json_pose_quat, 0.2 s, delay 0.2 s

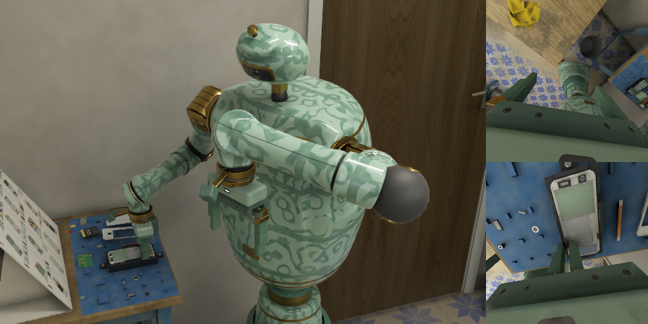R 221 -367 40, -1 0 -100, -43 -90 0, 10. L 368 184 436, 0 0 -100, 0 -100 0, 110. Base. Camera 1017 880 1074, -62 -64 -45, -72 69 -1
{"right": {"position": [0.221, -0.367, 0.040], "rotation": [0.001, 0.975, -0.222, -0.002], "gripper": 0.010}, "left": {"position": [0.368, 0.184, 0.436], "rotation": [0.001, 1.000, 0.000, -0.002], "gripper": 0.110}, "base": [0.000, 0.000, 0.000]}

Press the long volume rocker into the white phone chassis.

{"right": {"position": [0.221, -0.367, 0.046], "rotation": [-0.001, 0.975, -0.222, -0.002], "gripper": 0.009}}
